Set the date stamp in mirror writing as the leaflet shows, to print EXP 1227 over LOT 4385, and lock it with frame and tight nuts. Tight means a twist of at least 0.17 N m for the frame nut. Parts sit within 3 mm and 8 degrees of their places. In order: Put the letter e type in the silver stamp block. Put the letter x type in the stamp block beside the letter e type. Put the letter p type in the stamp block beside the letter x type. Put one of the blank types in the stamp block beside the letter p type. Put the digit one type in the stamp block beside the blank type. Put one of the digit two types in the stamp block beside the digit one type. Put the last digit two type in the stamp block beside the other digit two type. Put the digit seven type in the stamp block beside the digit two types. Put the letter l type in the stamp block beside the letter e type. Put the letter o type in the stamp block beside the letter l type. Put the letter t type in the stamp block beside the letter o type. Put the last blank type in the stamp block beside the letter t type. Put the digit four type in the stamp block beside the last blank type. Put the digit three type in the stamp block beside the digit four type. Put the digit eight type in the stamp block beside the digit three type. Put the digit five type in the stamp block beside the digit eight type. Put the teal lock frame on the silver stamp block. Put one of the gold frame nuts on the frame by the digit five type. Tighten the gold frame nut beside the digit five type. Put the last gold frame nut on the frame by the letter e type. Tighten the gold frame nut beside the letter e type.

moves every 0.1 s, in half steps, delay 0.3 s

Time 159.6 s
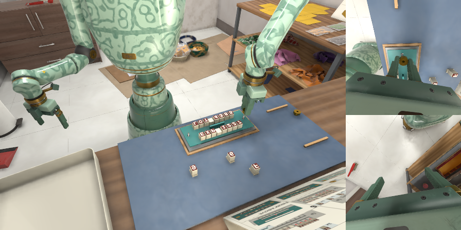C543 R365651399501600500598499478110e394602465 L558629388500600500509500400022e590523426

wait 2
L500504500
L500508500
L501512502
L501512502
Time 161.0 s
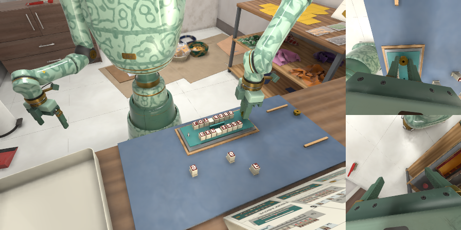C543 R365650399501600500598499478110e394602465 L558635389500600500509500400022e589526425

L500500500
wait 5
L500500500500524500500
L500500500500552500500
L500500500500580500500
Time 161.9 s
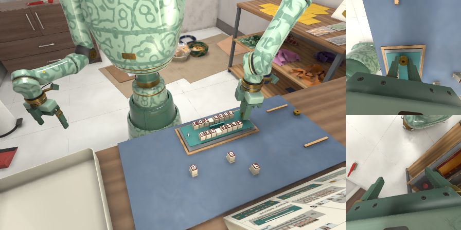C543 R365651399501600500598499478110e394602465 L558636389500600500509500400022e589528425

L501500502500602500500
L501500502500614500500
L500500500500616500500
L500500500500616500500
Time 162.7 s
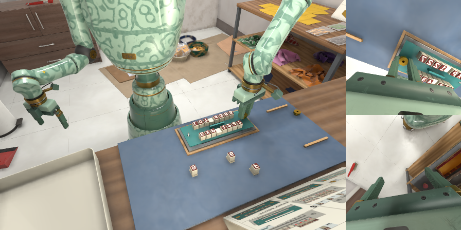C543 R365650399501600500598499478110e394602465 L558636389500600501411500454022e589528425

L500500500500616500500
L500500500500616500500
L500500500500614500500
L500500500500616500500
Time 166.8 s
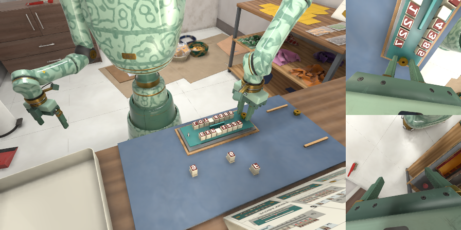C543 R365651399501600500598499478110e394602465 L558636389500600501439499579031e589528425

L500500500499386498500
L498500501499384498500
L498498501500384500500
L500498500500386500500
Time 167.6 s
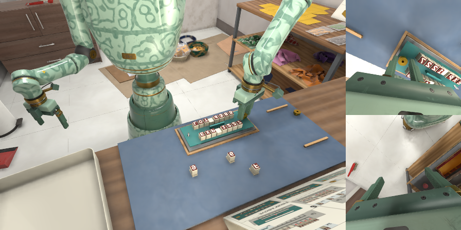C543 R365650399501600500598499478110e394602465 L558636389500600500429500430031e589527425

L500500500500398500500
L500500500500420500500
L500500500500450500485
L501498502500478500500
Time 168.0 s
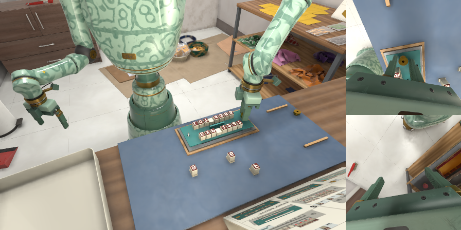C543 R365651399501600500598499478110e394602465 L557636389500600500505500400031e589527425

hold
hold
L500498500500512500493
L500498500500536500504
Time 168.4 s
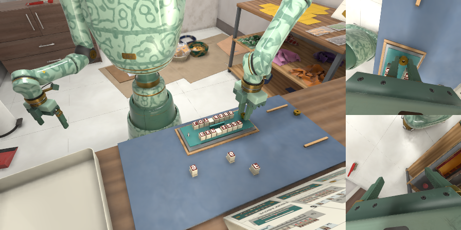C543 R365651399501600500598499478110e394602465 L558636389500600500544500410022e589528425

L500498500500564500500
L500498500500592500500
L500498500500608500500
L500498500500614500500
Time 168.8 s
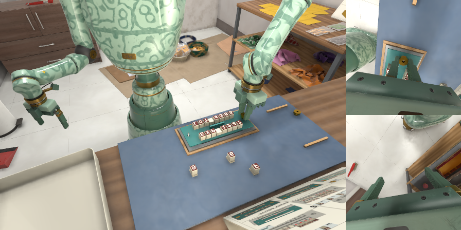C543 R365650399501600500598499478110e394602465 L558636389500600500534500406022e589528425

L502498499500614500500
L502498499500616500500
L499498498500616500500
L499498498498614501500
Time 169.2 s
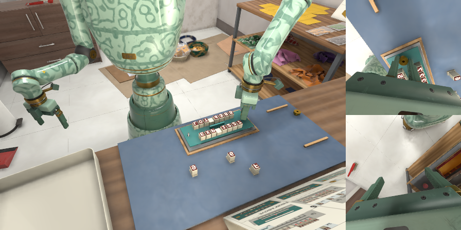C543 R365650399501600500598499478110e394602465 L558636389500600500461500408022e589528425

L499498498498614501500
L499498498498616501500
L497498499498616501500
L497498499498616501500
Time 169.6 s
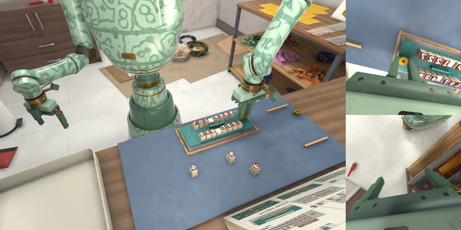C543 R365650399501600500598499478110e394602465 L558636389500600501405500468022e589528425

L497498499498614501500
L497498499501614502500
L496498499501616502500
L496498499498616501500
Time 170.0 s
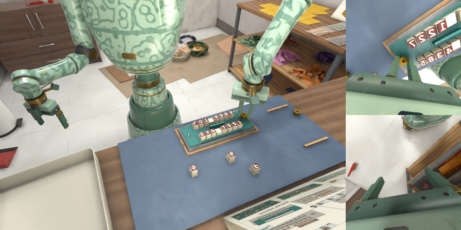C543 R365650399501600500598499478110e394602465 L558636389500600500413500550022e589527425

L496498499499616503500
L496498499501614502500
L494498500500616500500
L494500502500614500500
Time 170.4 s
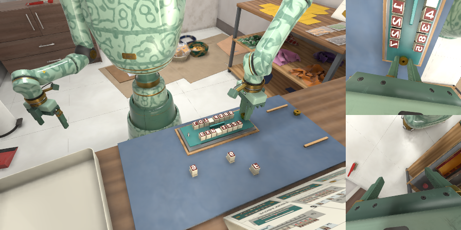C543 R365650399501600500598499478110e394602465 L558636389501600500480500598022e589527425

L494500502501616502500
L496498501501616502500
L497498503501614502500
L497498503500616500500
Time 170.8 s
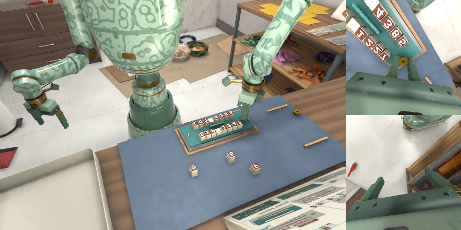C543 R365650399501600500598499478110e394602465 L558636388501600500560500580022e589527424

L497498503500602500500
L497498503502580499500
L499498503502552499500
hold
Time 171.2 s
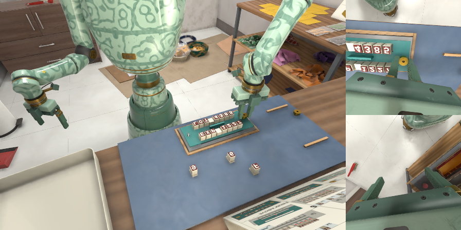C543 R365651399501600500598499478110e394602465 L558636388500600500600500507022e589527424

L499498503500504500500
hold
hold
L499498503500500500510
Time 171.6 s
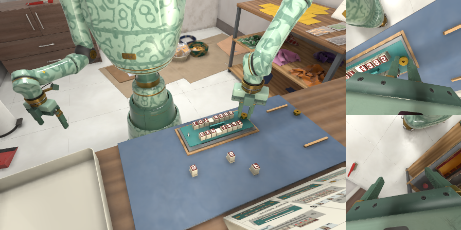C543 R365651399501600500598499478110e394602465 L558636388500600500595500468022e589527424

L499498503500500500509
hold
hold
L500500500500488500500
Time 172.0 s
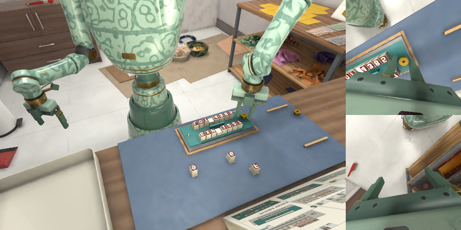C543 R365651399501600500598499478110e394602465 L558636389500600500594500467032e589527424

L500500500500464500500
L500500500500436500500
L500500500501408502500
L500500500501392502500
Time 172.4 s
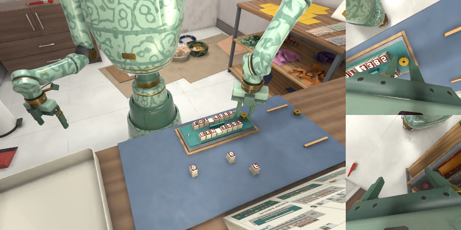C543 R365651399501600500598499478110e394602465 L558636389500600500596500473031e589527424

L500498500500386500500
L499498503500384500500
L499500503500384500500
L500500500500386500500
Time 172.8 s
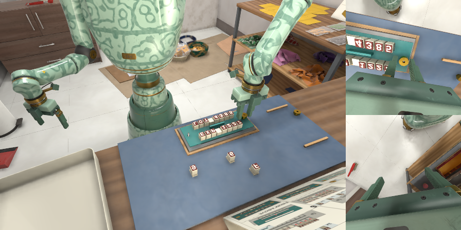C543 R365651399501600500598499478110e394602465 L558636388500600500591500540031e589527424

L500500500500386500500
L500498500500386500500
L500498500500386500500
L500498500500384500500
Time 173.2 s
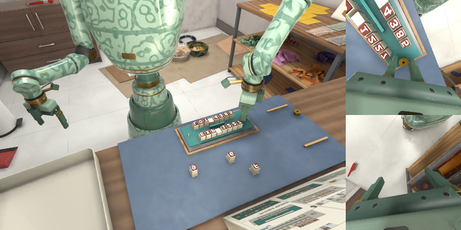C543 R365651399501600500598499478110e394602465 L558636389500600500530500595031e589528424

L500500500500386500500
L500500500500386500500
L498500501500386500500
L499500503500386500500
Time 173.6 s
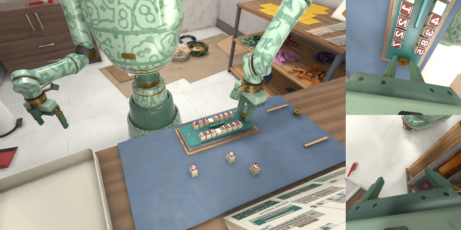C543 R365651399501600500598499478110e394602465 L558636388500600500448500585031e589527424

L501500502500386500500
L500498500500386500500
L500498500500384500500
L500498500500384500500
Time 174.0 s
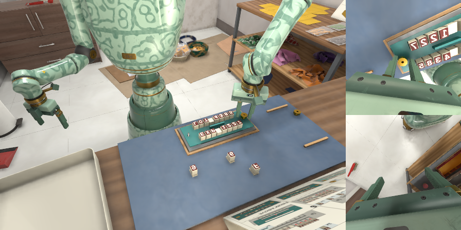C543 R365651399501600500598499478110e394602465 L557636389500600500402500519031e589528425

L500500500500386500500
L500500500502386499500
L500500500502384499500
L500498500500386500500
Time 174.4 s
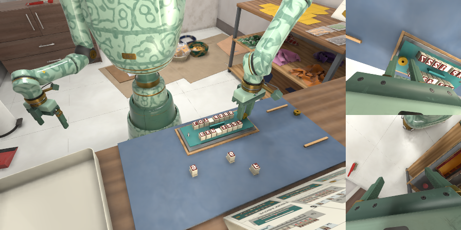C543 R365651399501600500598499478110e394602465 L557636388500600500421500439031e589527425

L501500502500386500500
L501500502500398500500
L498500501500420500500
L498498501500450500485
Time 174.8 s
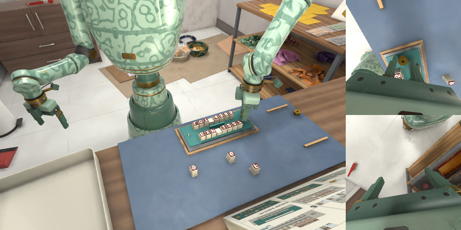C543 R365651399501600500598499478110e394602465 L558636388500600500494500400031e589528425

L500498500500478500500
hold
hold
L500500500500514500500
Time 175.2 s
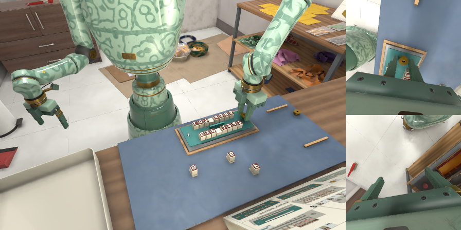C543 R365651399501600500598499478110e394602465 L557636389500600500543500410022e589528425

L500500500500536500494
L500500500500564500500
L500500500500592500500
L500500500500608500500
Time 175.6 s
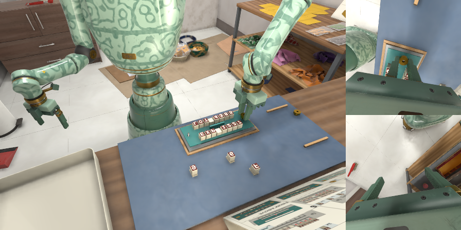C543 R365650399501600500598499478110e394602465 L557636389500600500537500407022e589528425

L502500499500614500500
L501500497500614500500
L501500497500614500500
L501500497498616501500
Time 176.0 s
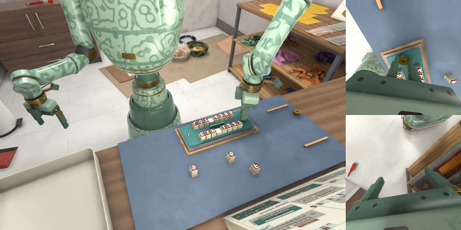C543 R365650399501600500598499478110e394602465 L557636389500600501470500405022e589528425

L499500498498616501500
L499500496498616501500
L499500496498616501500
L497500497498616501500
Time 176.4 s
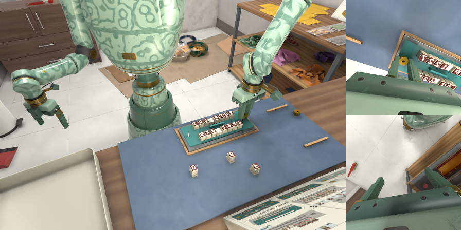C543 R365650399501600500598499478110e394602465 L558636389500600501409500459022e589528425

L497500497499616503500
L497500497499616503500
L495500498499614503500
L495500498499616503500
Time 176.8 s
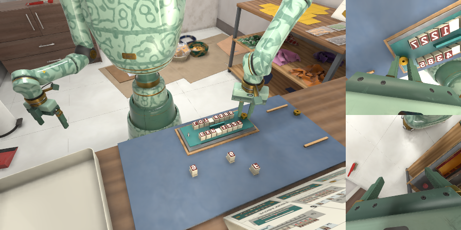C543 R365650399501600500598499478110e394602465 L558636389501600501409500542022e589528424

L495500498501614502500
L493500498501616502500
L494500500501616502500
L494500500501616502500
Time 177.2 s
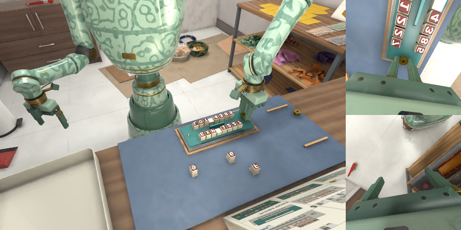C543 R365650399501600500598499478110e394602465 L558636389500600500470500596022e589527424

L494500502501616502500
L494500502501614502500
L494500502501616502500
L494500502501616502500
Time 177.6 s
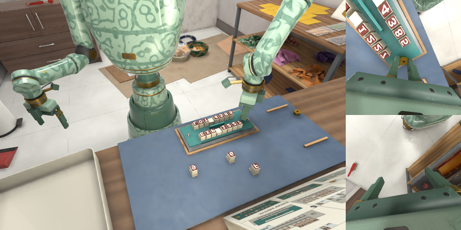C543 R365650399501600500598499478110e394602465 L558636388501600500552499585022e589528424

L495500504501614502500
L497500503501604502500
L497500503501580502500
L497500503502550499500
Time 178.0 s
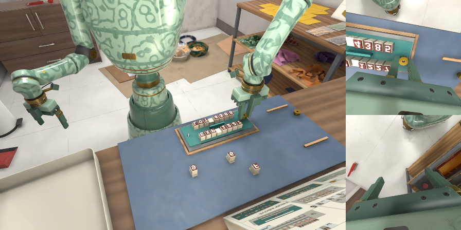C543 R365650399501600500598499478110e394602465 L558636388500600500598500518022e589528424

L499500503502522499500
hold
hold
L499500504501500502510
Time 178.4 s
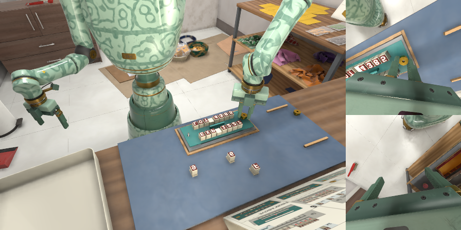C543 R365650399501600500598499478110e394602465 L558636388500600500595500468022e589528424

L499500504501500502509
hold
hold
L499498498500496500500
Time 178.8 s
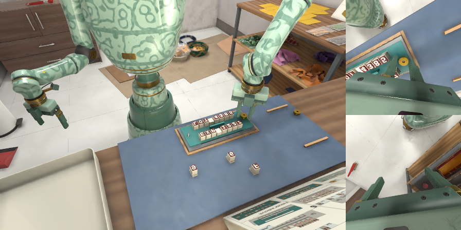C543 R365651399501600500598499478110e394602465 L558636389500600500594500467032e589528424

L499498498500476500500
L500498500500452500500
L500500500500422500500
L498500501500400500500
L499500503500388500500
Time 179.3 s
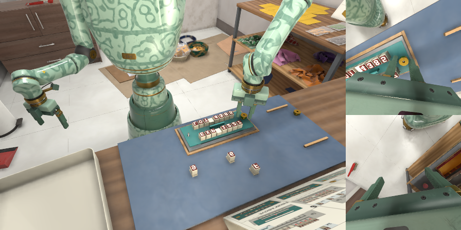C543 R365650399501600500598499478110e394602465 L557636388500600500596500473031e589528424

L501500502500386500500
L500500500500386500500
L500498500500386500500
L500498500500384500500
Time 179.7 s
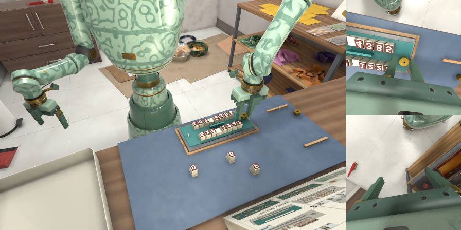C543 R365651399501600500598499478110e394602465 L557636388500600500592500540031e589528424

L500498500500386500500
L500500500500386500500
L500500500500384500500
L500500500500384500500
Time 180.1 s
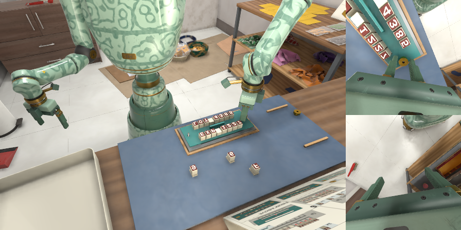C543 R365650399501600500598499478110e394602465 L557636389500600500531500595031e589528424

L498500501500386500500
L499500503500386500500
L501498502500386500500
L500498500500386500500
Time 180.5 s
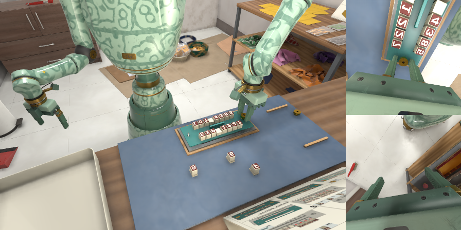C543 R365651399501600500598499478110e394602465 L558636388500600500449500586031e589528424

L500498500500384500500
L500500500500384500500
L500500500500386500500
L500500500500386500500
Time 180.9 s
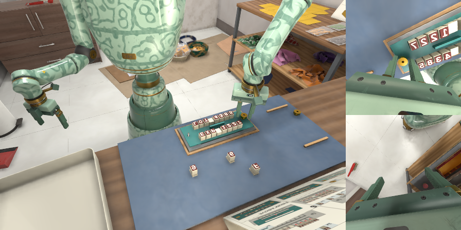C543 R365650399501600500598499478110e394602465 L557636389500600500402500520031e589528424

L500500500502386499500
L501500502502386499500
L498498501500384500500
L500498500500384500500
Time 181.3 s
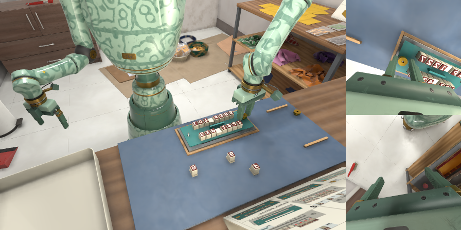C543 R365651399501600500598499478110e394602465 L557636388499600500421499439031e589528424

L500498500500390500500
L500500500500408500500
L500500500500434500485
L500500500500464500500
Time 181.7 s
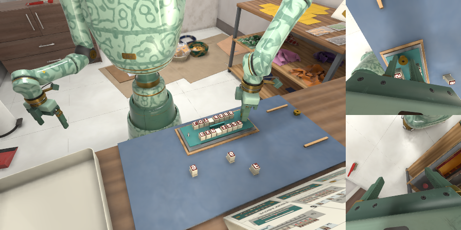C543 R365650399501600500598499478110e394602465 L557636388500600500493500400031e589528424

hold
hold
L500498500500504500500
L500498500500524500494
